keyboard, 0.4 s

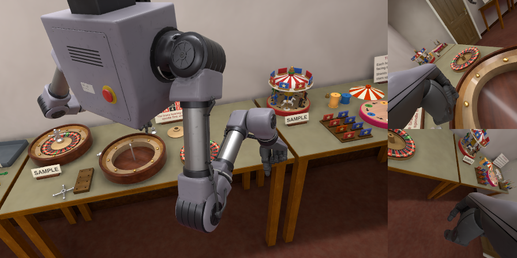R 193 649 650, -2 93 -38, 52 33 79, 10, tips 15 29 124, 22 64 126, 5 44 74, -11 40 66, -27 38 59. L -336 772 1128, 16 99 0, -99 16 1, 0, tips 21 -44 80, 20 -47 125, 5 -43 74, -11 -40 67, -27 -38 60. Base. Camera 879, -6 57 82, 99 10 0

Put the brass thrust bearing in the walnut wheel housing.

L> z25 thumb -5 33 44 index 4 -46 2
